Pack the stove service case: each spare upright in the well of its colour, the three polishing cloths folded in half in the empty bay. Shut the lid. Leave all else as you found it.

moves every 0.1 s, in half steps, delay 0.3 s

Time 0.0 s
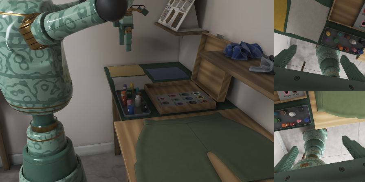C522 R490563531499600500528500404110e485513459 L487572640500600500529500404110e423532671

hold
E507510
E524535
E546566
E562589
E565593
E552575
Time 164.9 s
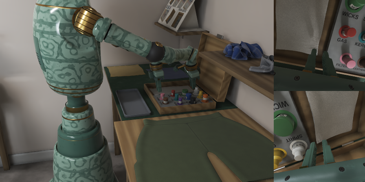C522 R580641615517596524478480595020e522572551 L533639604515599503522500402020e473577653

R479474500500508500505 L476480537502514501508
R472474501497510501500 L469482551501518503500
R469472499497510501503 L462480559501520503509e486500578
R465468497498512499500 L458478566501524503500
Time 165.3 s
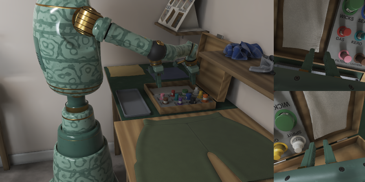C522 R579636616517596524478480596020e523570549 L532634606515599503521500402025e473576657

R462468498498514499503 L454478571500526504508
R463472497497516501500 L454480571500526504500
R463476494498518504500 L456482572500528504506
R465484493498520504500 L461492570502530505500
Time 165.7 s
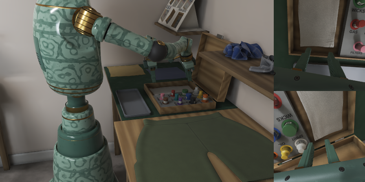C522 R573630616520596521486482597028e524569543 L524630618514599501506501400042e470577673

R466492491499520506500 L465502570503532504506
R469496490499520506500 L469508567503534504500
R469498490499520506504 L471510568503534504506
R469498490499522506500 L472510567503532504500
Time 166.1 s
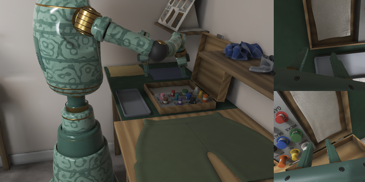C522 R566624615522596517499483599031e524568539 L515627633511599499485500401056e463576690

R468498488499522506503 L472510567504532502506
R468496488500522504500 L472510567504534502500
R469496490500520504500 L470510566503534504506
R469496490497520505500 L471508568503534504500
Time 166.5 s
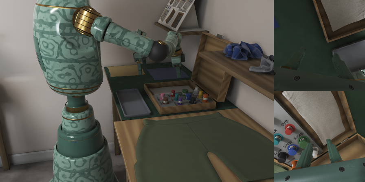C522 R559624613520597513515484597035e524568537 L509629647508600498462501408068e453576701

R469498490497522505503 L471508568503532504506
R469498490499522506500 L472510567503532504500
R467496489499520506500 L472510567504534502506
R469496490499520506500 L472508567502534501500e450498526
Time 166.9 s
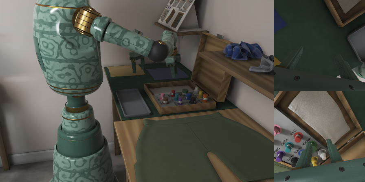C522 R552623610519598509533485593039e524567534 L502631663506600498438502422086e441575712

R469498490500520504500 L470508566501532503506
R469498490500520504500 L471510568503534504500
R472496490497520505504 L472510567504534502505
R475496491497518505500 L472510567504534502500
